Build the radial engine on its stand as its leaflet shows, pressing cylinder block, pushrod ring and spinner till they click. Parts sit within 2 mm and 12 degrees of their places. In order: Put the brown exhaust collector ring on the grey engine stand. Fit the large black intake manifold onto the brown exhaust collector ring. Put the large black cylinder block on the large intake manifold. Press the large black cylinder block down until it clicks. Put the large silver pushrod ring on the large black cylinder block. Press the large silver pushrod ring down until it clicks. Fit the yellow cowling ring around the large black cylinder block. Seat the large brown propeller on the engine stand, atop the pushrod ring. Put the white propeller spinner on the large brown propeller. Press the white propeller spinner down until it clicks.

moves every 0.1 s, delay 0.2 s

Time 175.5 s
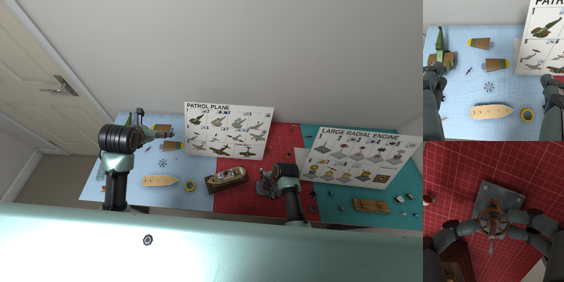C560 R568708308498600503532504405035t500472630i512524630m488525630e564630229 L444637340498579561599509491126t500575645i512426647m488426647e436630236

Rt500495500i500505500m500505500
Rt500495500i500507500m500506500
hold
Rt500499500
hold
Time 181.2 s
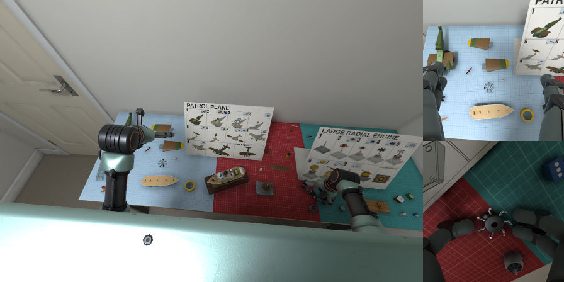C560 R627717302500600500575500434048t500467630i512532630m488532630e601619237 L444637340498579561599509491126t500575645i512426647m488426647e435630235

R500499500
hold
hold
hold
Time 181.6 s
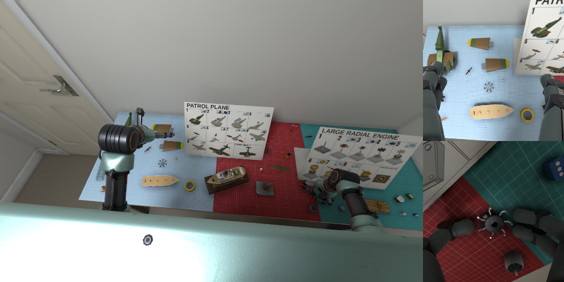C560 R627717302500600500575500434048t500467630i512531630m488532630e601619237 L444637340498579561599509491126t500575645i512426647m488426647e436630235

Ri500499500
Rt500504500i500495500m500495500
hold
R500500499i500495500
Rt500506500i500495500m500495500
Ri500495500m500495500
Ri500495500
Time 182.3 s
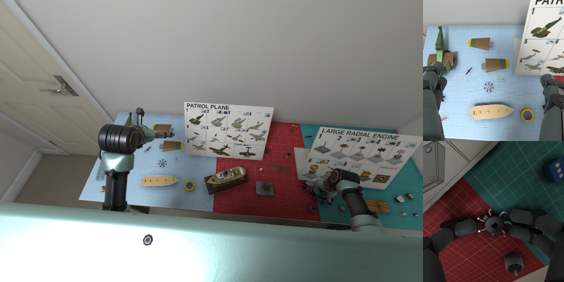C560 R627717302500600500575500434040t500470630i512527630m488527630e601619237 L444637340498579561599509491126t500575645i512426647m488426647e436630235

Rt500503500i500495500m500495500
Ri500495500m500496500
Rt500503500i500495500m500495500
Rt500504500i500495500m500496500
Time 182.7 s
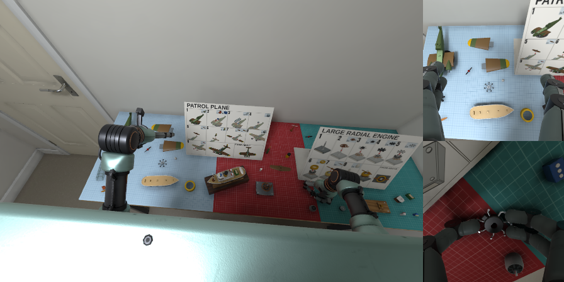C560 R627717302500600500575500434030t500475630i512521630m488522630e601619237 L444637340498579561599509491126t500575645i512426647m488426647e436630235

Rt500499500i500498500m500498500
Rt500501499
Rt500503498i500499499m500499499
R499500499t500503499i500500499
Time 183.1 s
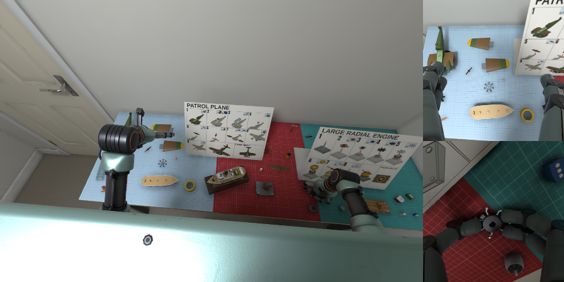C560 R627717302500600500575500434025t500476630i512517631m488519630e601619237 L444637340498579561599509491126t500575645i512426647m488426647e436630235

Rt500504499i500498499m500497499
R499500499
Ri500497499
hold
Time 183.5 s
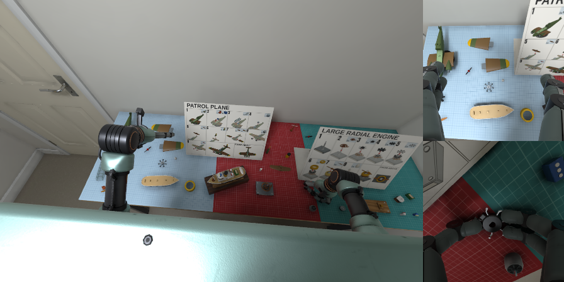C560 R627717302501600500575500434024t500477629i512517630m488519630e601619237 L444637340498579561599509491126t500575645i512426647m488426647e436630235

hold
R500499499
R500498499
R499496499
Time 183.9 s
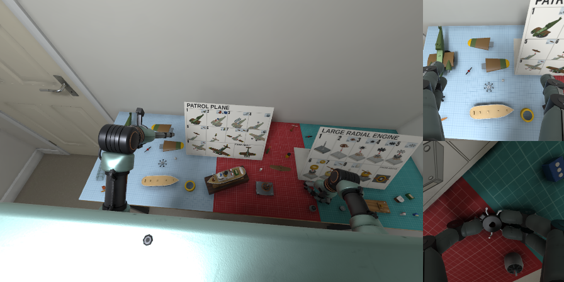C560 R627717302500600500575500434022t500478628i512516630m488518630e601619237 L444637340498579561599509491126t500575645i512426647m488426647e436630236

R499494500
R500489500t500503499i500498500m500497500
R500484499m500498500
R498480499501498500500
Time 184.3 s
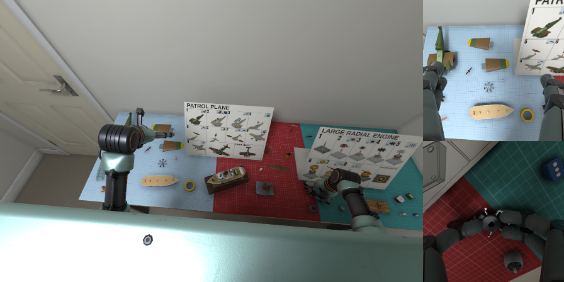C560 R627715302501600500575500434021t500478629i512515629m488517630e602619236 L444637340498579561599509491126t500575645i512426647m488426647e435630235

R496477499502496499500
R493476500504491498500
R490478499505487496500
R486481500507482493500
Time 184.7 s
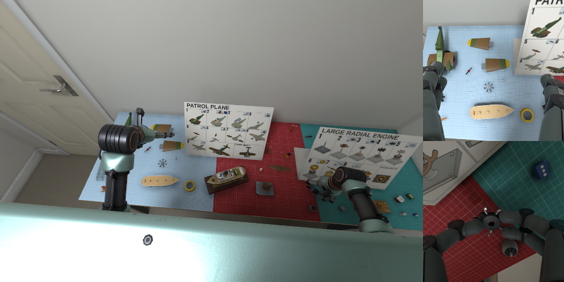C560 R626708302501600502577500436021t500479629i512515630m488517630e605617231 L444637340498579561599509491126t500575645i512426647m488426647e435630235

R483485500509479491500
R482486500509476490500
R482487500508476489500t500503499m500497499
R482487500508476488500
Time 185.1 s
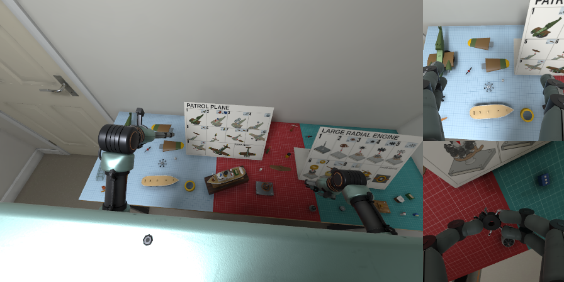C560 R621700302509599513590497457021t500479629i512515630m488517631e606615221 L444637340498579561599509491126t500575645i512426647m488426647e435630235

R482488500508477487500
R481488500507477486500
R481488500506478485500
R482489500505478485500
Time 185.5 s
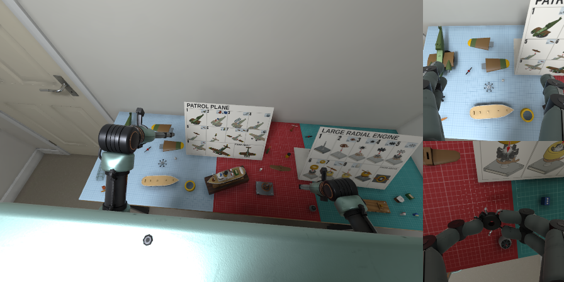C560 R614695303518594529598484489021t500479629i512515630m488517631e603614211 L444637340498579561599509491126t500575645i512426647m488426647e436630236

R482491500503478485500
R481493501500477486500
R481495501498477488500
R481497501497477489500
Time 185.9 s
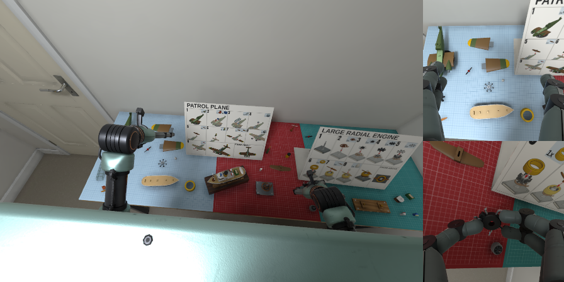C560 R607690304526586543591463520021t500479629i512515630m488517631e594616203 L444637340498579561599509491126t500575645i512426647m488426647e436630236

R481499501496476490500
R481500501495476490500
R481499501495476490500
R481499502495476490500
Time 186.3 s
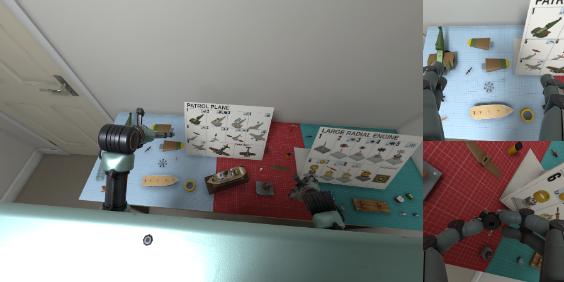C560 R599689305525584549571450550021t500479629i512515630m488517631e587618200 L444637340498579561599509491126t500575645i512426647m488426647e436630236

R481499502494476490500
R482499502492477491500
R483500502489477492500
R483500502487477493500
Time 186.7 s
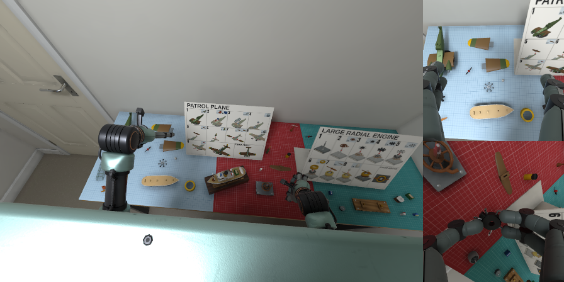C560 R590689306519585549537447577021t500479629i512515630m488517631e578621200 L444637340498579561599509491126t500575645i512426647m488426647e436630236

R483500502485477494500
R483500502484477495500
R483500503484478497500
R483500503484477498500
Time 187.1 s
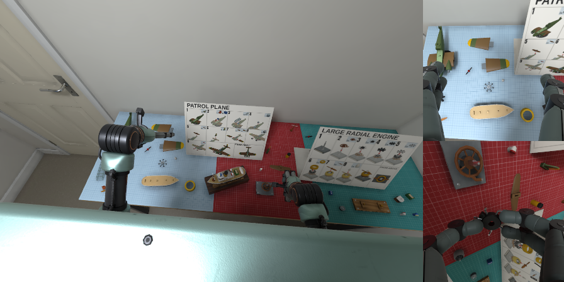C560 R582689306514592537503462592021t500479629i512515630m488517631e572625207 L444637340498579561599509491126t500575645i512426647m488426647e436630236

R484500502484476499500
R484501502485476500500
R484501503486477501500
R485502502487478502500
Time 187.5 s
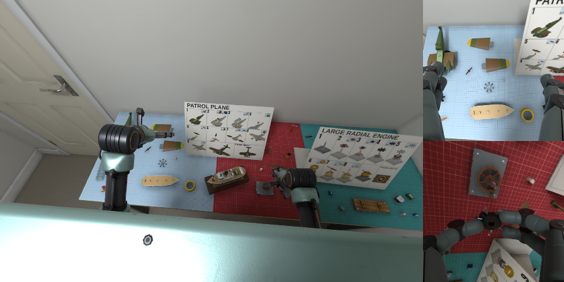C560 R575690307507598518469485594021t500479629i512515630m488517631e567629219 L444637340498579561599509491126t500575645i512426647m488426647e436630236

R487504502489480502500
R490506501491485502500
R493507500494490502500
R496506500497495501500
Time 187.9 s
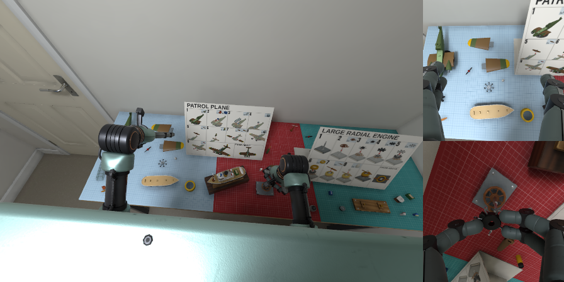C560 R570691308502600503444498583021t500479629i512515630m488517631e564630227 L444637340498579561599509491126t500575645i512426647m488426647e436630235

R499505499499498500500
R500503499
hold
hold
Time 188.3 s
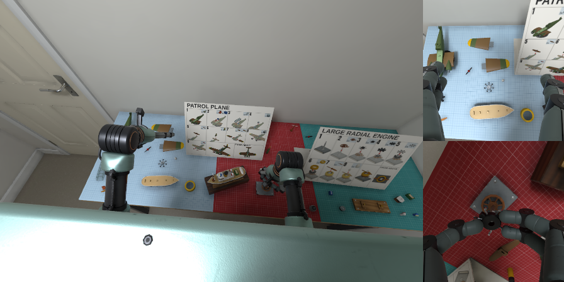C560 R567694308500600497436502577021t500479629i512515630m488517631e562630231 L444637340498579561599509491126t500575645i512426647m488426647e436630235

hold
R500499499502500496500
R501499499505500492500
R500499499506500490500
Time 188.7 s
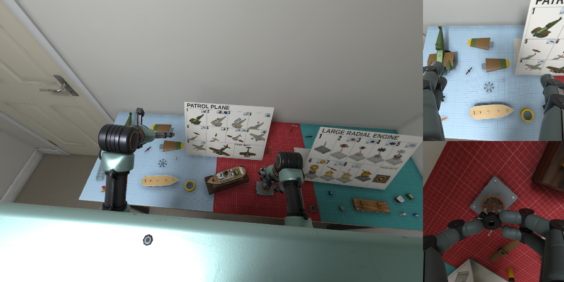C560 R568695308502600498437503577021t500479629i512515630m488517631e561630230 L444637340498579561599509491126t500575645i512426647m488426647e436630235

R500499499505500491500
R500499500503500494500
R500499499
hold
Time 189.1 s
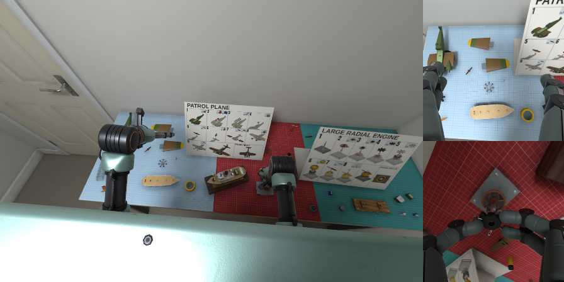C560 R568694309513599505437505577021t500479629i512515630m488517631e555630227 L444637340498579561599509491126t500575645i512426647m488426647e436630236

hold
hold
hold
R499500499501500500500
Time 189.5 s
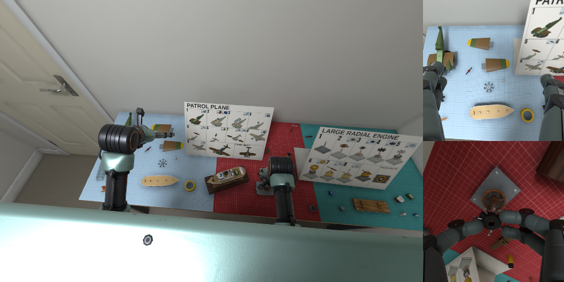C560 R568694308515599505437505577021t500479629i512515630m488517631e553629226 L444637340498579561599509491126t500575645i512426647m488426647e436630235

R499501499501501500500
R499502499501501500500i500499501m500496498
R500503499
R500505499
R500505499
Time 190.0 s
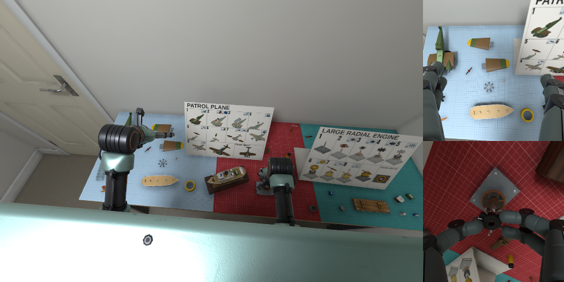C560 R568695308515599506438504578021t500479629i512515630m488517631e553629226 L444637340498579561599509491126t500575645i512426647m488426647e436630236

R500505499
R500505499
R500505499
R501504499
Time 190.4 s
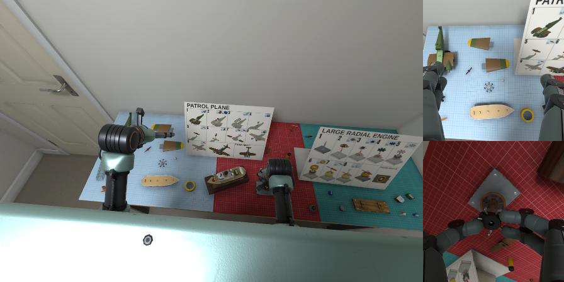C560 R568698308515599506438504578021t500479629i512515631m488517631e553629226 L444637340498579561599509491126t500575645i512426647m488426647e436630236

R501505499
R500505499
R500505499
R500505499
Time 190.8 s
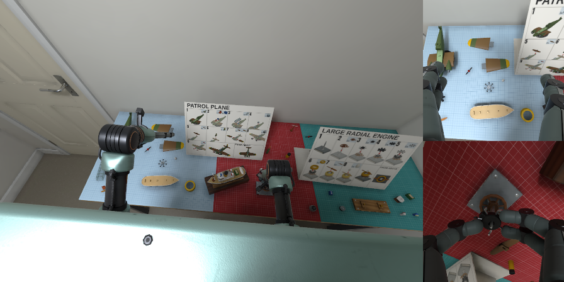C560 R568700308515599506438504578021t500479629i512515631m488517631e554629226 L444637340498579561599509491126t500575645i512426647m488426647e436630235

R500505499
R500505499
R500505499
R500505499
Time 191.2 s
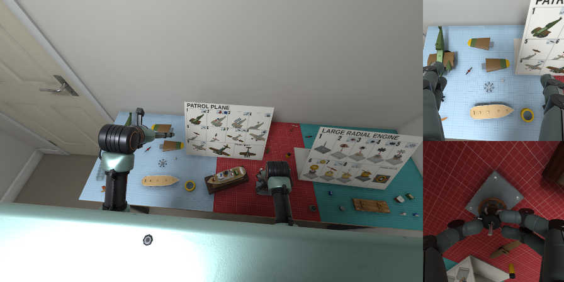C560 R568702308515599506438504578021t500479629i512515631m488517631e554630227 L444637340498579561599509491126t500575645i512426647m488426647e436630235

R500505499
R500505499
R500504499
R500503499
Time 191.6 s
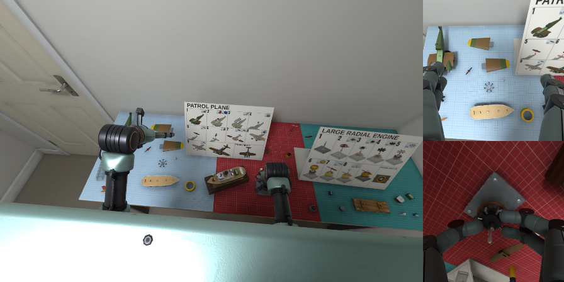C560 R568705308515599506438504578021t500479629i512515631m488517631e554630227 L444637340498579561599509491126t500575645i512426647m488426647e436630235

R500503499i500498499
R500503499
hold
R500499499
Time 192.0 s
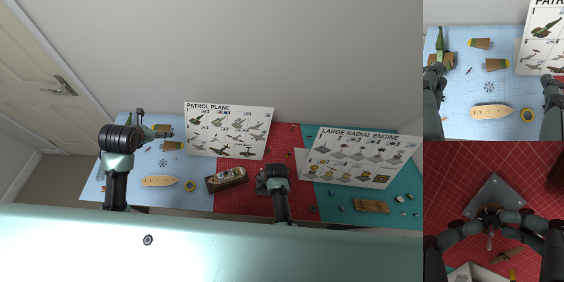C560 R568707309515599506438504578020t500479629i512515630m488517630e554630228 L444637340498579561599509491126t500575645i512426647m488426647e436630236

hold
hold
hold
hold
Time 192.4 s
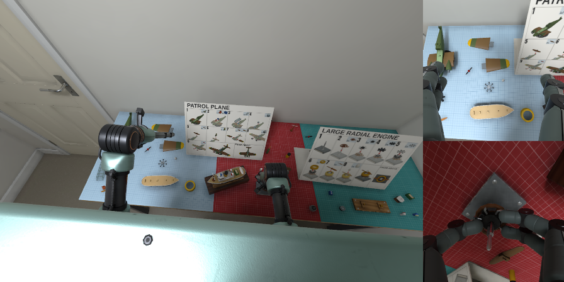C560 R568707309515599506438504578020t500478629i512514630m488517630e554630228 L444637340498579561599509491126t500575645i512426647m488426647e436630236

hold
Rt500502499i500499500m500498499
Rt500500499i500499500m500499500
Rt500498500i500502500m500502500
Rt500497500i500503500m500503500
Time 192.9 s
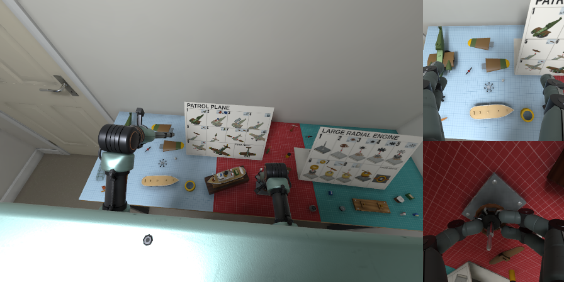C560 R568707308515599506438504578020t500478629i512514630m488517630e554630228 L444637340498579561599509491126t500575645i512426647m488426647e436630236

Rt500496500i500505500m500505500
Rt500493500i500512500m500508500
Rt500491500i500515500m500512500
hold
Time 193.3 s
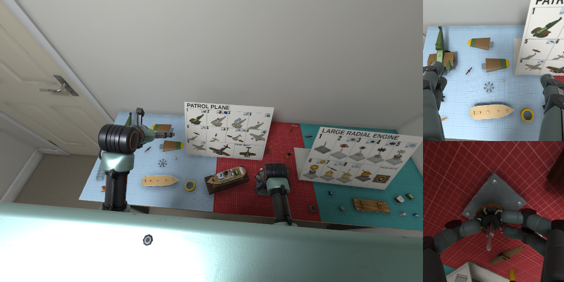C560 R568707308515599506438504578028t500475629i512518630m488520631e554630228 L444637340498579561599509491126t500575645i512426647m488426647e436630235

hold
hold
hold
hold
hold
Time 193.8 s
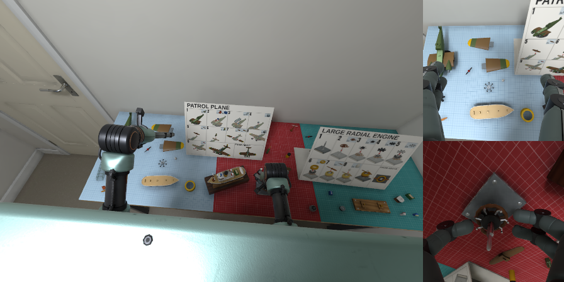C560 R568707308515599506438504578048t500466629i512532630m488531631e554630228 L444637340498579561599509491126t500575645i512426647m488426647e436630235

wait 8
R501496499 L498500498t500492500i500509500m500509500
R501491499 L496502498500499500500t500488500i500512500m500512500
R500485499 L494505497500498499500t500489500i500511500m500511500
R499480498 L492507495499497499500t500491500i500511500m500511500
R500475499501501501500 L489508494499496499500t500493500i500511500m500511500
